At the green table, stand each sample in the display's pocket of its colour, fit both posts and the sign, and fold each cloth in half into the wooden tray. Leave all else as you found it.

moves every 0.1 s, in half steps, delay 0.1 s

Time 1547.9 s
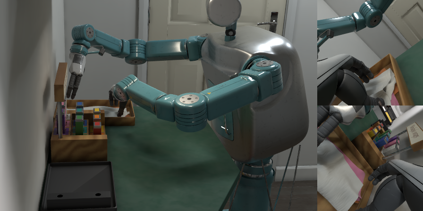C518 R426627668475597504506506400071t515504624i521589625m504589625e481603736 L468641665485591539534542416048t515485624i521422625m504422625e528609571

L499500508
hold
L501500503
hold
hold
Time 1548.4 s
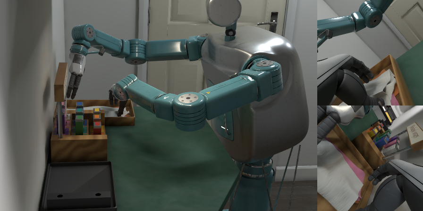C518 R426627668475597504506506400071t515504624i521589625m504589625e481603736 L467641666484591539534542416048t515485624i521422625m504422625e528609572

hold
L500496500
L501490498
L504484502
L507482505
L512482512e497478497
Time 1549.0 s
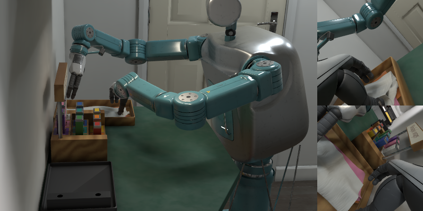C518 R426627668475597504506506400071t515504624i521589625m504589625e481603736 L468638666485591539534542416048t515485624i521422625m504422625e528608572

L516484518
L520490524
L520496528
L515502526
L508506521
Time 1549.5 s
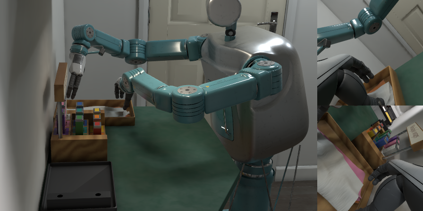C518 R426627668475597504506506400071t515504624i521589625m504589625e481603736 L473636672484591539534542416048t515485624i521422625m504422625e526603572

L504506511
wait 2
L500500500
hold
L501506498
L503512499
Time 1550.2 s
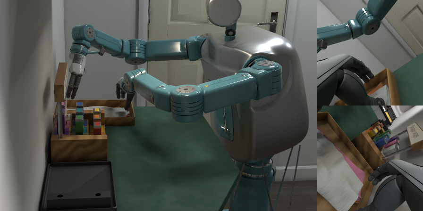C518 R426627668475597504506506400071t515504624i521589625m504589625e481603736 L473637674484591539534542416048t515485624i521422625m504422625e525603574

L503514499
L500514500
L499512497
L501510498
L501506498
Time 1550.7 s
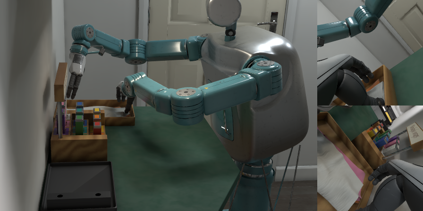C518 R426627668475597504506506400071t515504624i521589625m504589625e481603736 L474640674484591539534542416048t515485624i521422625m504422625e526605573

L502504496
L501504494
L501502492
L499502491
L500502489
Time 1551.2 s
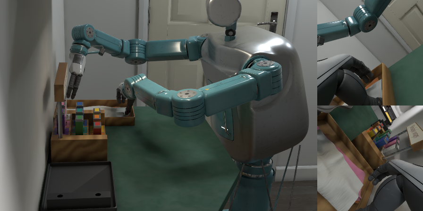C518 R426627668475597504506506400071t515504624i521589625m504589625e481603736 L474641672484591539534542416047t515484624i521422625m504422625e527606572

L500502489
L500502489
L498502488t499502501
L498502488
L500502489
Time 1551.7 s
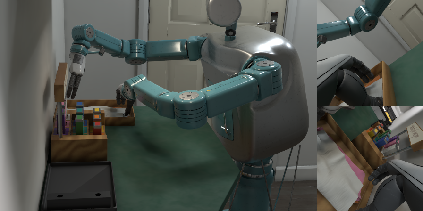C518 R426627668475597504506506400071t515504624i521589625m504589625e481603736 L474641669484591539534542416046t515483624i521422625m504422625e528607571

L499502491
Lt500503500
Lt500504500
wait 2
L500496500t500504500
L500490500t500505500e499486497
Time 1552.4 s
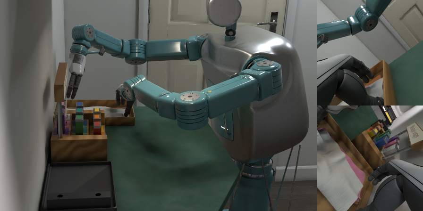C518 R426627668475597504506506400071t515504624i521589625m504589625e481603736 L474641668484591539534542416047t515484625i521422625m504422625e529607570

L501480498
L499472497t500500499
L494468498496500498500t500498500
L487470494493500497500t500497500
L476472490493500497500
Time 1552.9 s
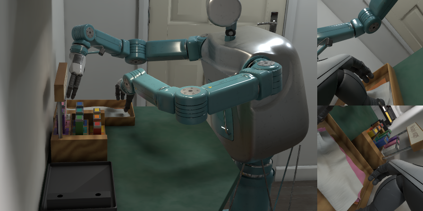C518 R426627668475597504506506400071t515504624i521589625m504589625e481603736 L473635667485592537534540415049t515486624i521422625m504422625e528603569

L465476485493500497500
L457482484491498496500
L455490483491496496500
L459494484490496498500
L464500487492498499500
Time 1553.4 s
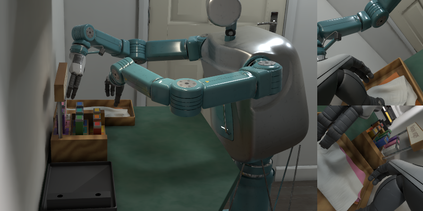C518 R426627668475597504506506400071t515504624i521589625m504589625e481603736 L463631663488595530537532413048t515485624i521422625m504422625e525599574

L475500492496500498500
L485502494498500499500
hold
hold
hold
L501502498498502499500t500495500i500505500m500506500
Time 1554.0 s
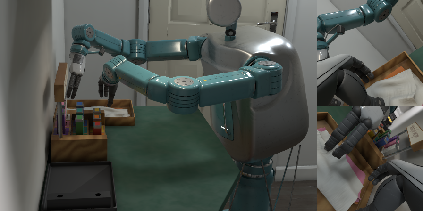C518 R426627668475597504506506400071t515504624i521589625m504589625e481603736 L459631661489596527538529412048t515485624i521422625m504422625e523598577

L504504500496504498500t500489500i500511500m500511500
L509506499494508499500t500494499i500503500m500502499
L512508498490510498500t500499500i500500501m500501500
L516510498486512496500t500497500i500503500m500503500e494486508
L518514499486514496500t500497500m500504500e493486510
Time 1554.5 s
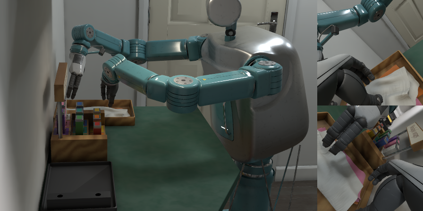C518 R426627668475597504506506400071t515504624i521589625m504589625e481603736 L461632660492597522532523408036t515478624i521427626m504427625e522598578

L518514499485516496500t500496500m500504500
L519516497485516496500t501491498i500506499m500503499
L520516498485516496500t500499500i500501500m500501500
L520514500485516496500t500495499i500504499m500502499
L516512498486514496500t499503501i500498501m500500501
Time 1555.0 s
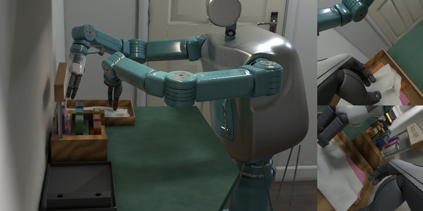C518 R426627668475597504506506400071t515504624i521589625m504589625e480603736 L466636659497600509519509402023t516471624i521434625m504433625e521595582

L514510497488512497500
L512508498493508497500
L506504501494506498500i500499500
hold
hold
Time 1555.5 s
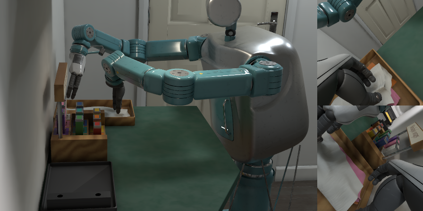C518 R426627668475597504506506400071t515504624i521589625m504589625e480603736 L469638659500600501511501401026t515473624i521433626m504433626e519594584

hold
L500502500
L500506500
L500510500
L502510501
L502510501
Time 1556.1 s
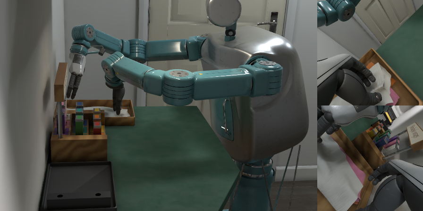C518 R426627668475597504506506400071t515504624i521589625m504589625e480603736 L469640659500600501511500401026t515473624i521433626m504433626e519595585

L502512501
L500512500
L501512498
L501512498
L502510501
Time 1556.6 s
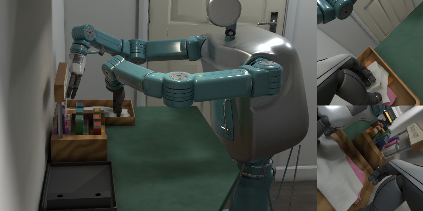C518 R426627668475597504506506400071t515504624i521589625m504589625e480603736 L469643659500600501511501401026t515473624i521433626m504433626e519597584

hold
L500502500
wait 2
Lt500499500i500501500m500502500
Lt500495500i500505500m500506500
hold
Lt500495500i500506500m500506500
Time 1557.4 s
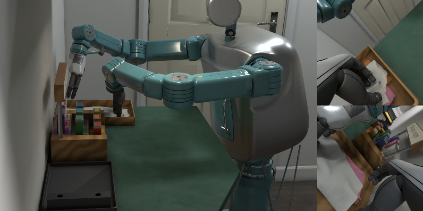C518 R426627668475597504506506400071t515504624i521589625m504589625e480603736 L470644659500600501511501401023t515472624i521434626m504435626e520597584

Lt500496500i500506500m500506500
Lt500496500i500506500m500506500
Lt500496500i500506500m500506500
Lt500495500i500506499m500506499
Lt500495500i500507499m500507499
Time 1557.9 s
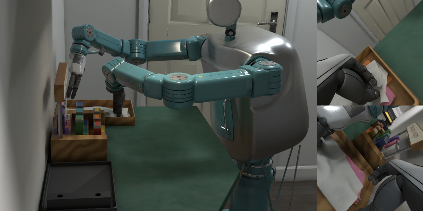C518 R426627668475597504506506400071t515504624i521589625m504589625e480603736 L470644659500600501511501401007t515465624i521443626m504444626e520597584

Lt500495500i500506500m500506500
Lt500495500i500505500m500505500
Lt500493500i500505499m500504500
Li500504499m500502499
Lt501485495i499510497m501506497
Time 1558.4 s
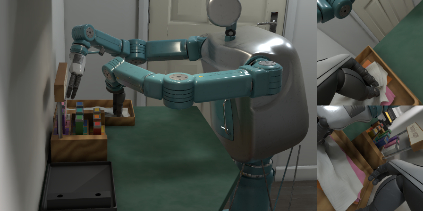C518 R426627668475597504506506400071t515504624i521589625m504589625e480603736 L470644659500600501511501401000t515463626i521448626m504450627e520597584

L500502500t503475490i498517493m501510495
Lt504469485i497521490m501513493
Lt504469486
hold
Lm498511494
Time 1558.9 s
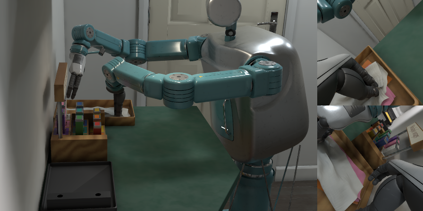C518 R426627668475597504506506400071t515504624i521589625m504589625e480603736 L470644659500600501511501401000t514462626i520450626m507452626e520597584

hold
hold
hold
Lm503510494
hold
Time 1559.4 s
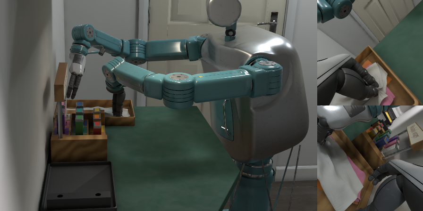C518 R426627668475597504506506400071t515504624i521589625m504589625e480603736 L470644659500600501511501401000t512461625i521451625m502452626e520597584

L500500500
L501496503
L501494507
L502494510
L503496514
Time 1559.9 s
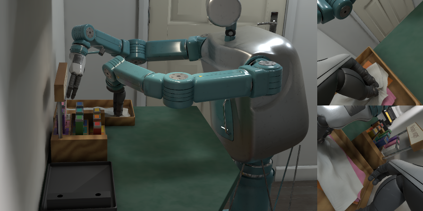C518 R426627668475597504506506400071t515504624i521589625m504589625e480603736 L470643660500600500511500401000t513461625i521451625m504452626e519597585

L504496517
L505500519
L503502519e499494508
L503504514
hold
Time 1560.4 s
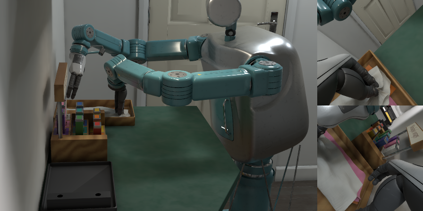C518 R426627668475597504506506400071t515504624i521589625m504589625e481603736 L471643664500600500511500401000t513461625i521451625m504452626e518596587

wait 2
Lt505471487i498517492m501510494
Lt504482492i499508496m501502497
Lt503501498i500489501m501489499
Lt503514499i500481501m501484500
Lt502517500i500480500m500480500
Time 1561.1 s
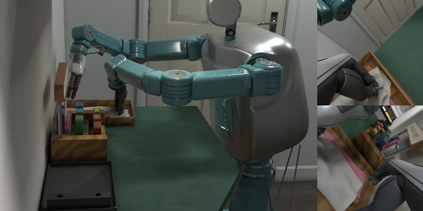C518 R426627668475597504506506400071t515504624i521589625m504589625e481603736 L471643665500600501511501401000t513461624i521449625m504449625e518596587

Lm500487500
Lt500506501i500495500m500494500
Lt500501500
Lt500499500i500501500
L500498500
hold
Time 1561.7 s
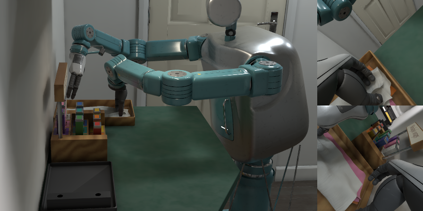C518 R426627668475597504506506400071t515504624i521589625m504589625e481603736 L471643665500600501511501401031t515476624i521430626m504430625e518596587

L500498500
L500498500
L500496500
L500496500
L500494500
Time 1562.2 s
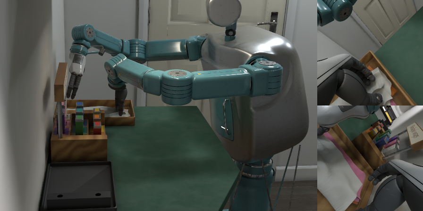C518 R426627668475597504506506400071t515504624i521589625m504589625e481603736 L471642665500600501511501401030t515476624i521431625m504430625e518596587

L500492500
L500490500
L500488500
L498484499
L500482500
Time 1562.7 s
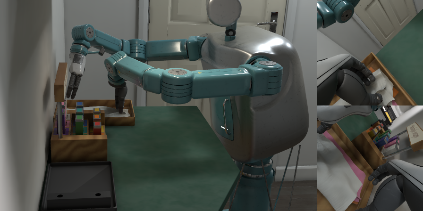C518 R426627668475597504506506400071t515504624i521589625m504589625e481603736 L471640664500600501511501401030t515476624i521431625m504430625e518595587

L500484500
L500486500
hold
hold
hold
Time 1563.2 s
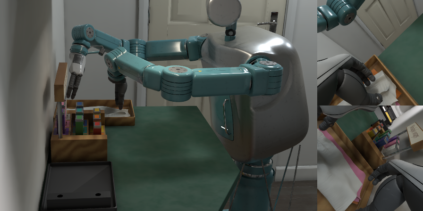C518 R426627668475597504506506400071t515504624i521589625m504589625e481603736 L471636664500600501511500401030t515476624i521431625m504430625e518593588

R500498500t500498500i500502500m500503500 L500498500t500503500i500497500m500497500
R500496500t500492500i500508500m500508500 L500494500t500509500i500491500m500491500
R500492500t500488500i500510501m500513500 L500488500t500514500i500486500m500486500
R500488500t500486499i500513499m500514500 L500484500t500517500i500483500m500484500
R502482501 L503480499t500518500i500482500m500483500
R503480503i500505499 L503476499t500518500i500482500m500482500
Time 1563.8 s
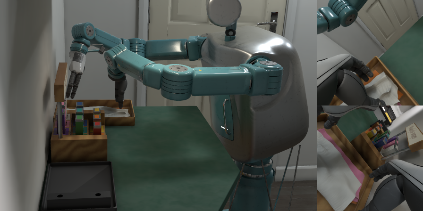C518 R426625668475597504506506400096t515490624i521603625m504604626e480602736 L471633664500600501511501401062t515491625i521414626m504414626e518592588

R505478504500502500500 L503472497500498500500t500517499i500484499m500482500
R506476507 L503470497t500512498
R508474508499504497500 L505468493500496500500i500495498e503474493
R510474511499504497500 L506466492500496500500i500498499
R516472513499504497500 L509466489500494500500
